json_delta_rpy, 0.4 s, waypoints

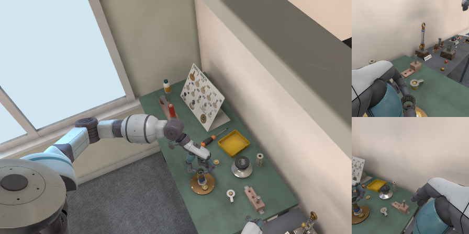R 595 -194 316, -12 45 -88, 97 26 0, 119, tips 21 -14 152, 30 130 154, 6 130 155. L 625 183 118, -24 -42 -87, -87 50 0, 15, tips 24 -33 134, 26 -82 135, 9 -55 79. Camera 399 -511 1438, 15 62 -77, 90 -40 -15

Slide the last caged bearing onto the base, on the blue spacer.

{"right": {"position": {"x": 0.1, "y": 0.2, "z": 0.0}, "thumb": {"thumb_x": -0.1, "thumb_y": 0.0, "thumb_z": 0.0}}, "left": {"position": {"x": -0.9, "y": 0.3, "z": -12.4}, "rotation": {"roll": 0.3, "pitch": 0.6, "yaw": 0.0}, "grip": 0.00, "thumb": {"thumb_x": 0.2, "thumb_y": -3.3, "thumb_z": -1.6}, "index": {"index_x": 0.8, "index_y": 5.7, "index_z": -1.8}, "middle": {"middle_x": 0.0, "middle_y": 0.0, "middle_z": -0.1}}}
